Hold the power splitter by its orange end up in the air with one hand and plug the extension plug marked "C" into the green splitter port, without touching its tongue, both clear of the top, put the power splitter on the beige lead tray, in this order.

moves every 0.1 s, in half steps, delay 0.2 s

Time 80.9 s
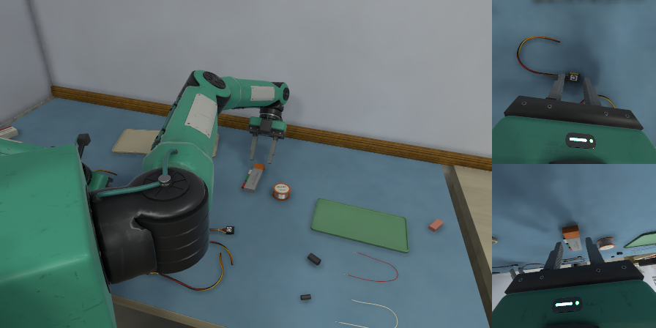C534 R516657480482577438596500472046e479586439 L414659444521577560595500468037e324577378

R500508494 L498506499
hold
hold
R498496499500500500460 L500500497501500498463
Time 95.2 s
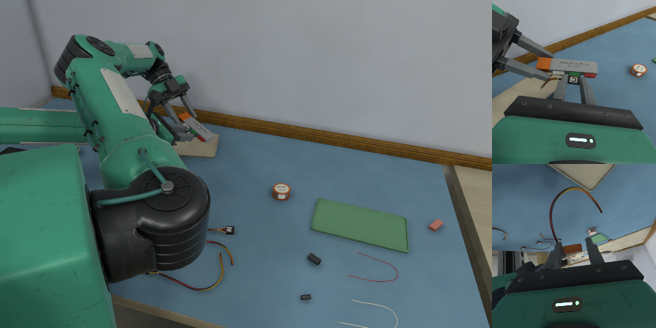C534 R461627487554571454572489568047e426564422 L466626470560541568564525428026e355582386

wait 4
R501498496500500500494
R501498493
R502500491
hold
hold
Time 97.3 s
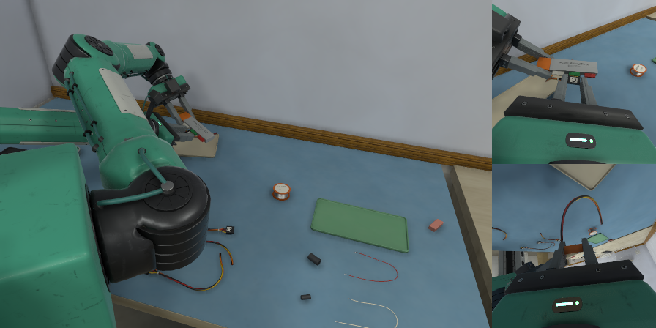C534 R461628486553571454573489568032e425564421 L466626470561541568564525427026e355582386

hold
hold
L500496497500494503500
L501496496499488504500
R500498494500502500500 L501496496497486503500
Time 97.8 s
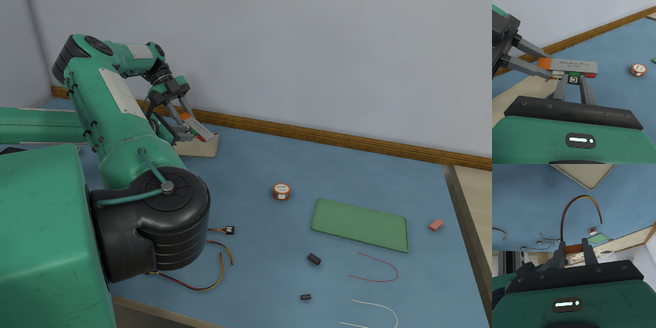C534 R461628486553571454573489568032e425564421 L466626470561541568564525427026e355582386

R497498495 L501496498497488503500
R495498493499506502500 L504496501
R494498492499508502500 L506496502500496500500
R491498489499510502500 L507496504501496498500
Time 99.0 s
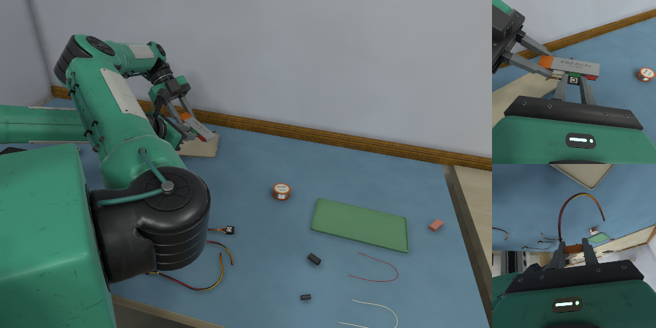C534 R461628486552571453574489567032e426564422 L467626471550546573572525435026e359581386

hold
hold
R489500488
R492500491499506502500 L506496502
R495500493500500500500 L501496498503504500500
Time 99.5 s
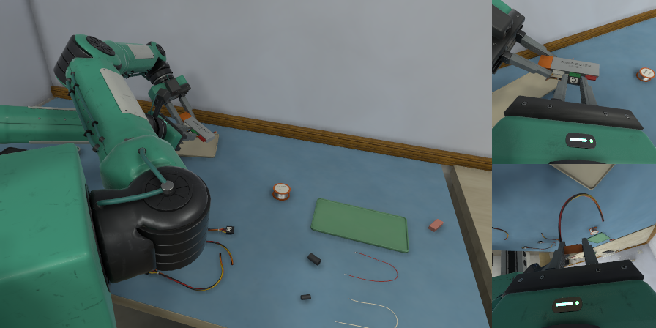C534 R461628486552571453574489566032e426564422 L467626471550546573572525435026e359581386

R498498496500498500500 L498496496503508500500
R500496497501496498500 L495496493
R501498498501496498500 L497498495
L498498496500502500500
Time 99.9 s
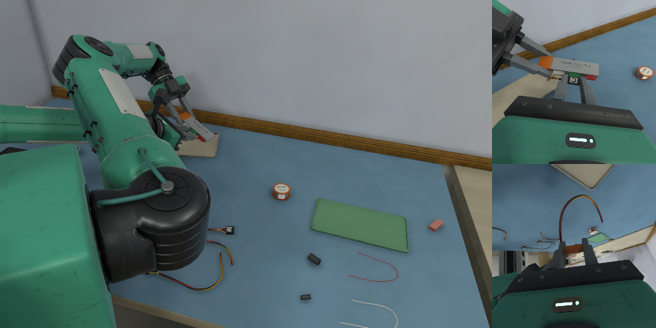C534 R461628486553571454573489567032e425564421 L466626470553545572570525433026e358581386

hold
hold
hold
hold
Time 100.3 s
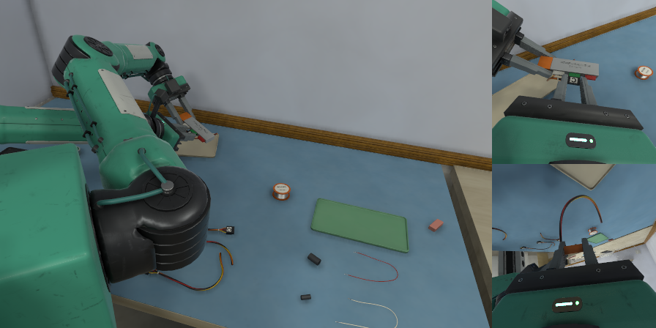C534 R461628486554571454573489568032e425564421 L466626471553545572569525433026e358581386

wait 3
R500498497500498500500 L498496496
hold
R500498497500500500510
R500496497500500500508
L498496499
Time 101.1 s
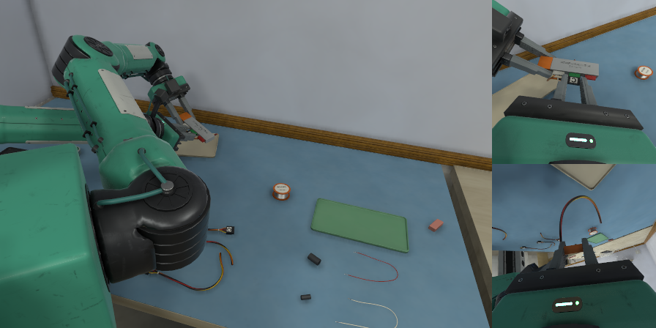C534 R461628486554571454573489568032e425564421 L466626470553545572569525433026e358581386

hold
R498498496504498501500
R497494497511498509500
R497488497520496517500
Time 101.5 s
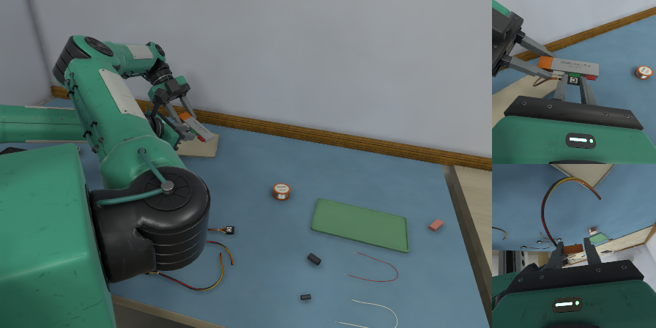C534 R461628486553571454573490568039e425564421 L466626471553545572569525432026e358581386

R497486497524496521500
R495486496521496521500e498450480
R497490497512498513500
R498496499506500505500
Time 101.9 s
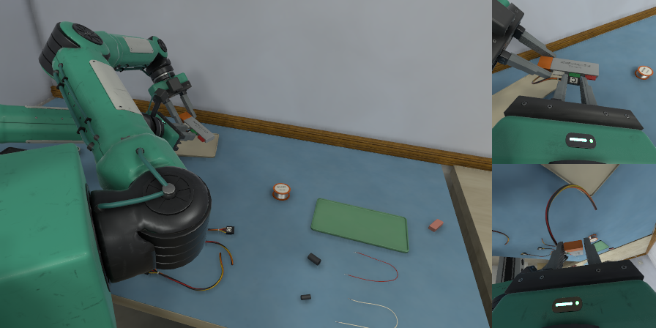C534 R461626486546581465572489568040e422556417 L466626471553545572569525432026e358581386

hold
hold
R498496496500500500496
hold
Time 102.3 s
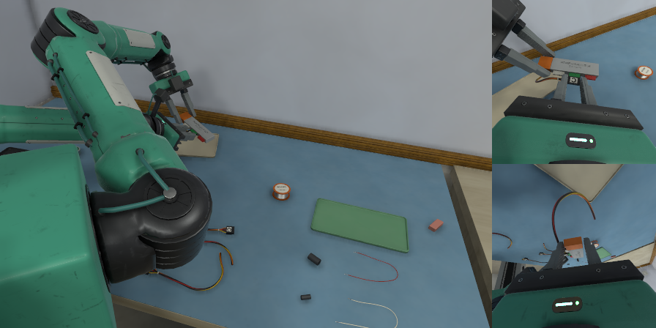C534 R461626487541586470572489568040e422551415 L466626471554545572569525432026e358581386

R500496497500500500465
hold
hold
L498498496
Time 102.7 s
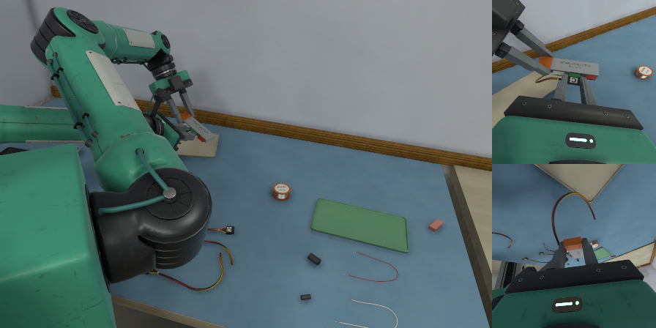C534 R461625487541586470572489568031e422551415 L466626471554545572569525432026e358581386

hold
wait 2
L498498496500500500511
hold
hold
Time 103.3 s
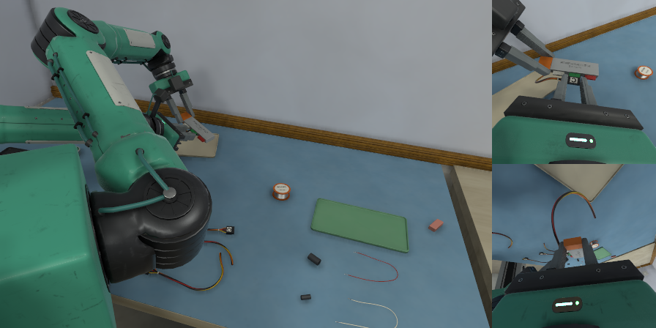C534 R461626487541586470573489568031e422551415 L466626471554545572569525432026e358581386

hold
L498494496e503490500
L495486488
L481476476
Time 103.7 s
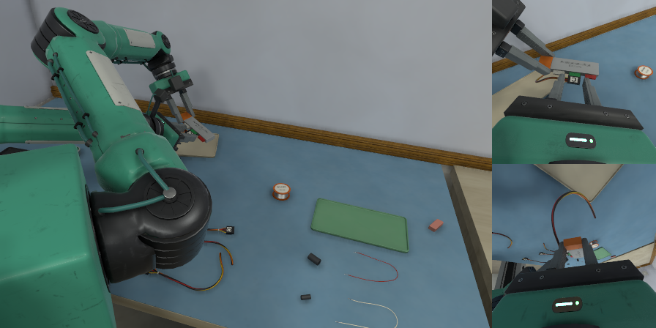C534 R461625487541586470572489568031e422551415 L466626470554545572569525432037e358581386

L451472458
R497496497500496500500 L425470449500500500506e411482484
R491494498498486499500 L410480449e403482478
R487492502498472499500 L404492455e404490473
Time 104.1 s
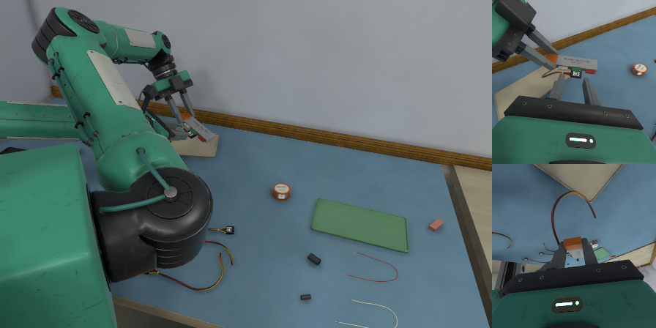C534 R461626487541586470572489568031e422551415 L459621464554545572569525432037e350578385

R481494513498460499500 L403500456e404498468
R475498523497452497500 L402504458e402500461
R472506529495448496500 L402506458e406502456
R473512535494448495500 L402506461e410502452
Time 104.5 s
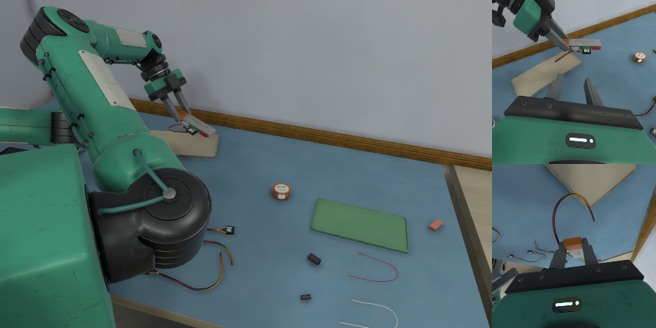C534 R458625489548585479554490584031e419550412 L438620455554545572569526432043e329575380

R473518538494450492500 L402508461e414500447
R476526540492450491500 L402508458e416498441
R479534543492450491500 L403506456e420498437
R479542546493454489500 L410504460e430492437
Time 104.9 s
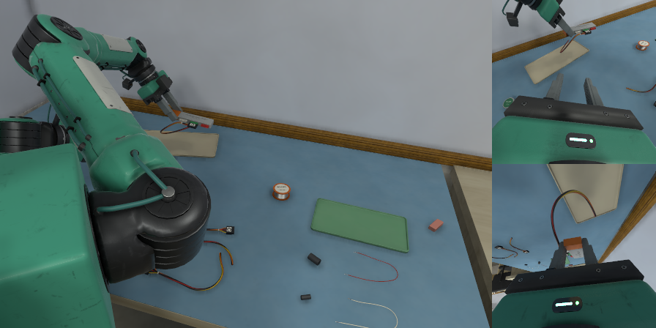C534 R452629497557582495518493598031e416553411 L417621447554545572569526432043e309576369

R482554548493460489500 L432502468e445496447
R489572546493470489500 L457500479e466508466
R498590536497484495500 L481500492
R505594522 L495500496
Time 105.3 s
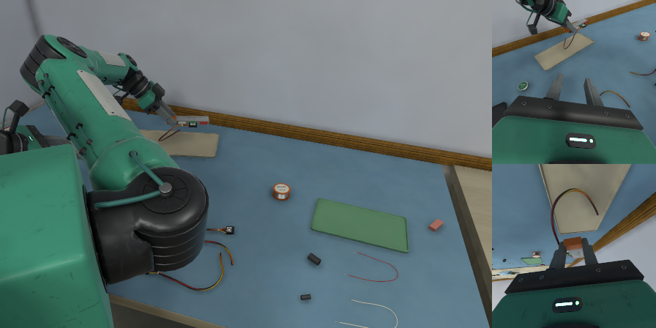C534 R447639508562578510485499599031e416562414 L399622439554544572569526432043e293575356

R505574510e513574516
R503548500
R500520494
R501504496
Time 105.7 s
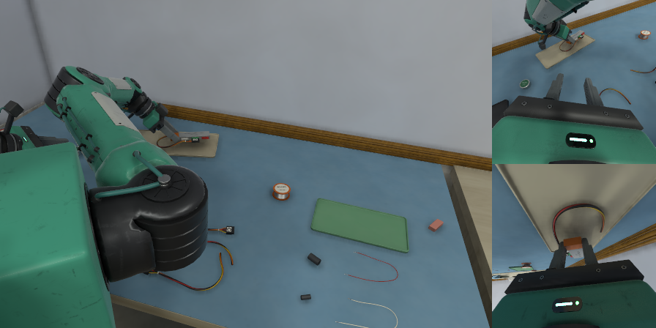C534 R447658513563577512481501598031e419579419 L398622439554545572569526432043e290576354

hold
hold
hold
hold
R503498497 L503498500
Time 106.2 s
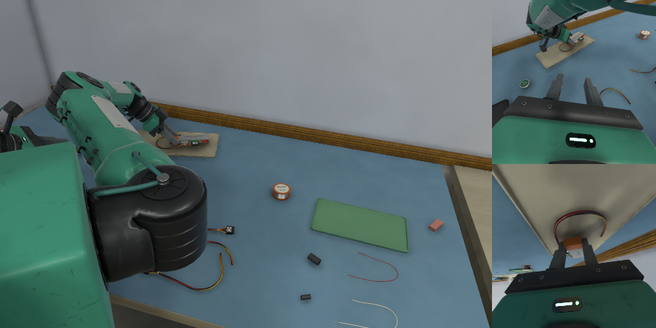C534 R447659512563577512481500598031e419581419 L398622439554545572569526432043e291576354

R504498498
hold
L503500497
hold
hold
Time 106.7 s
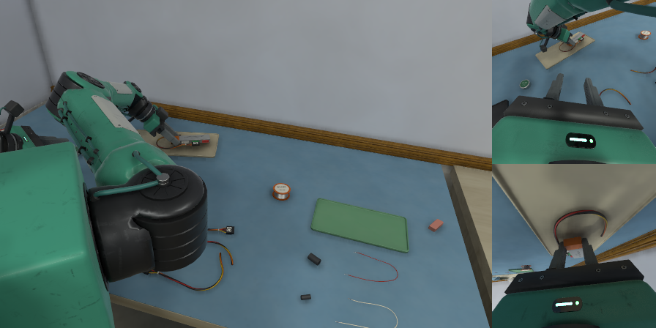C534 R448660512563577512481500598031e419581420 L398622439554545572569526432043e291576354

R501498496
R501502496
R501504498
R501506498
R501504498
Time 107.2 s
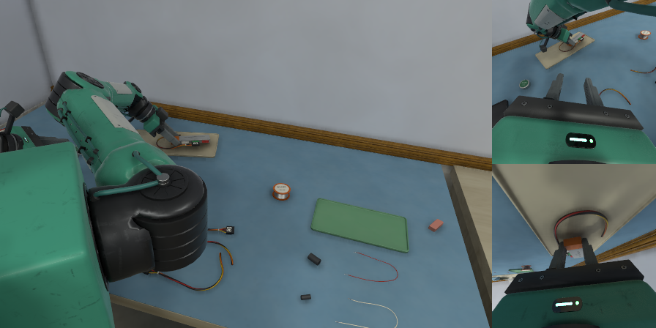C534 R448660512563577512481500598031e419581419 L398622439554545572569526432043e291576354

R500504497
R501504496
R503506497
R501498498
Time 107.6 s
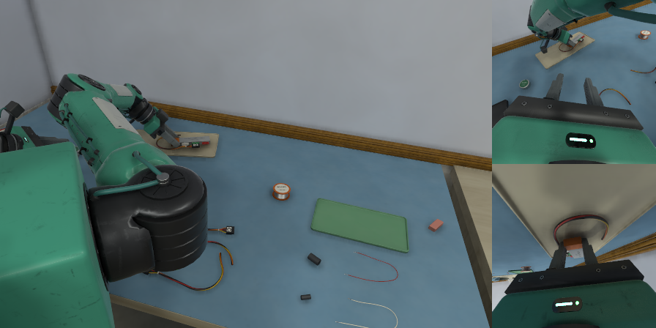C534 R448662512563577512481500598031e419583420 L398622439554545572569526432043e291576354

hold
hold
R501498496
hold
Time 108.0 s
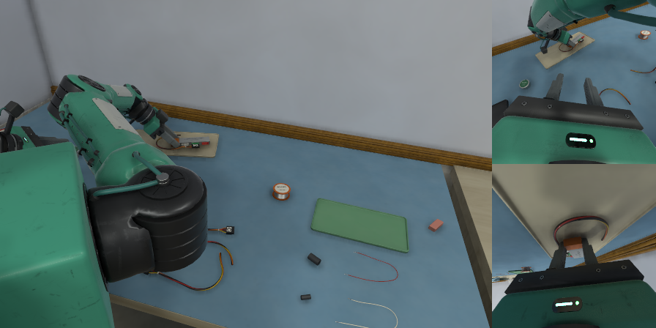C534 R448662513563577512481500598031e419583420 L398622439554545572569526432043e291576354

hold
R503498497500500500512
hold
hold
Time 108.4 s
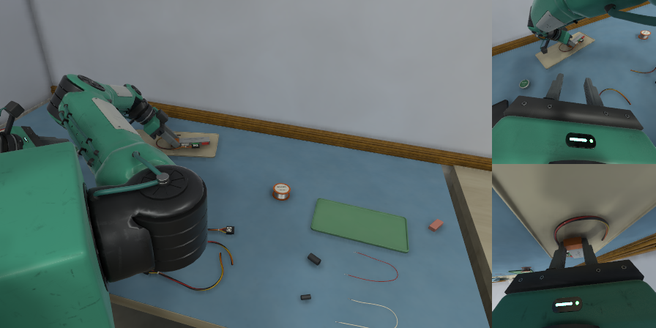C534 R448662512563577512481500598031e419583420 L398622439554545572569526432043e291576354

hold
R500494497
R495478496
R490458497500500500503
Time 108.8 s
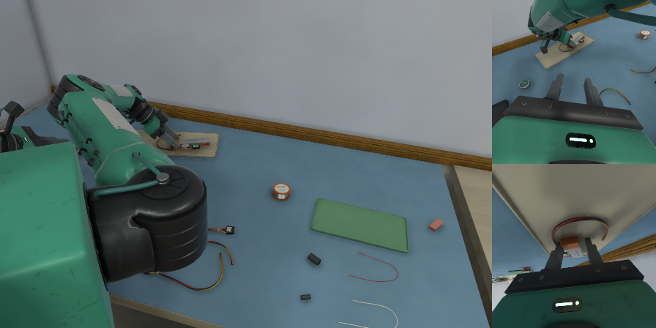C534 R448662512563577512481500598043e419583420 L398622439554545572569526432043e291576354

R483440496
R478430492500500500514
R474424491
R474428491
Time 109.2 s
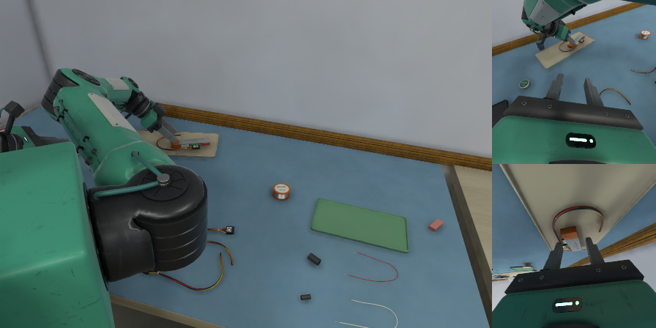C534 R445654512563577512481500598046e417578418 L398622439554545572569526432043e291576354

R480444493e501476496
R487462497
R495480496500500500500
R500494497
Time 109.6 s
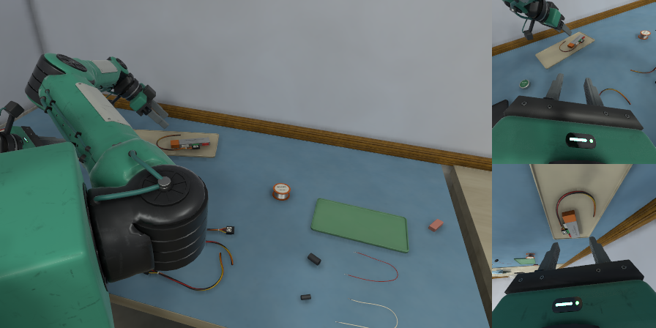C534 R440640511563577512480500598060e414570415 L398622439554545572569526432043e291576354

hold
hold
hold
hold
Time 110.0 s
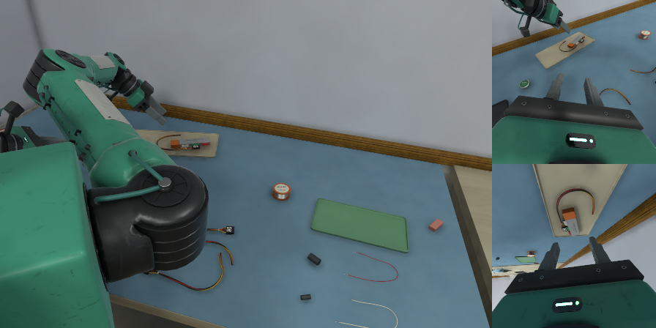C534 R439637511563577512480500598060e414569414 L398622439554545572569526432043e291576354

hold
hold
hold
hold
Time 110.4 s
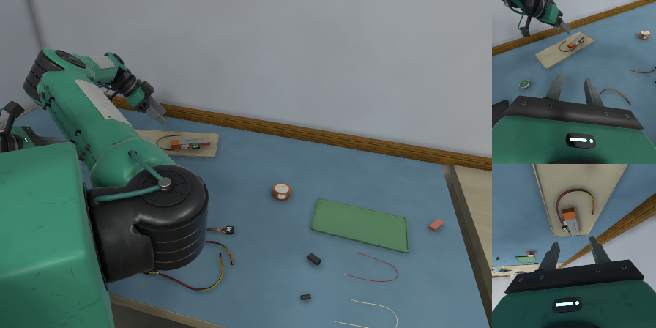C534 R439637511563577512480500598060e414569414 L398622439554545572569526432043e291576354

hold
hold
hold
hold
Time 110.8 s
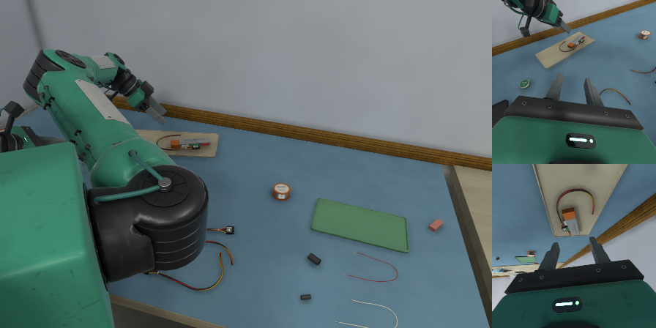C534 R439637511563577512480500598060e414569414 L398622439554545572569526432043e291576354

done
